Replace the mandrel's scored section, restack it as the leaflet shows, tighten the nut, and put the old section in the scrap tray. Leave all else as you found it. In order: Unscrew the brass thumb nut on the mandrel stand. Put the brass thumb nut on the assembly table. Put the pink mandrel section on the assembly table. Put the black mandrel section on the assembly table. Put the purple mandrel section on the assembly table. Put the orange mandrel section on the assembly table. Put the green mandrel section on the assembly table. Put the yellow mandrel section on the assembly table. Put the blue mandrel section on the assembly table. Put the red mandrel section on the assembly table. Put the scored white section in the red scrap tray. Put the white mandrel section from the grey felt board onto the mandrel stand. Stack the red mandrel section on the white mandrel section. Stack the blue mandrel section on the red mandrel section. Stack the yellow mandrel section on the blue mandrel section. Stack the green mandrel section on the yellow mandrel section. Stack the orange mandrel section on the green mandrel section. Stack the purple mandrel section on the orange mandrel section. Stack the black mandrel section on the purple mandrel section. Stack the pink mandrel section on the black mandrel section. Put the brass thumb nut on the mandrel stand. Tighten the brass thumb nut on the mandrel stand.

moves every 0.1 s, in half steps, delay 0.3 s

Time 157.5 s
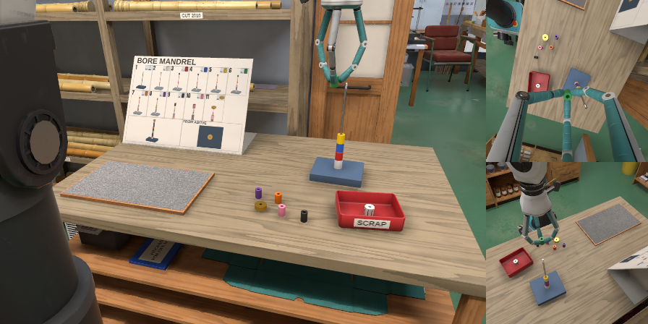C526 R552547452500600500546500589013t500488698i512507699m490507698e570490363

hold
hold
Ri480489491m519492493
hold
hold
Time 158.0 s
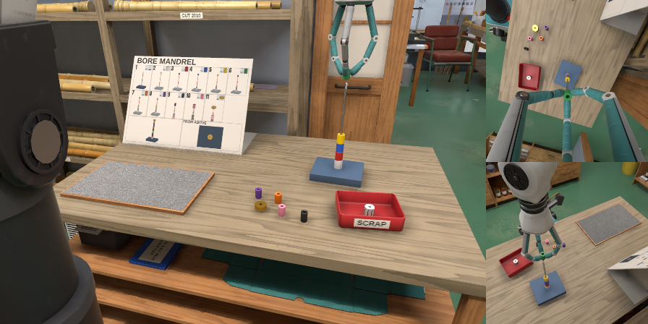C526 R561548463500600499546501589013t500488698i512507699m490507698e565487372

R498500499
R498502499
R498506499
R497508496
R497512496
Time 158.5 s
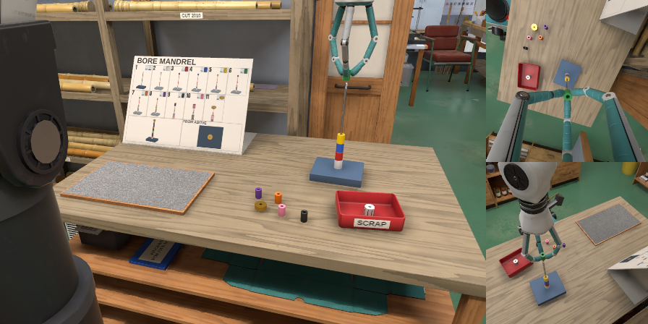C526 R561548463500600500546500589013t500488698i512508699m490507698e565488371

R497518496
R497540496e498508499
R496566498t500512496i479488491m519492493
R498592499
R497608501
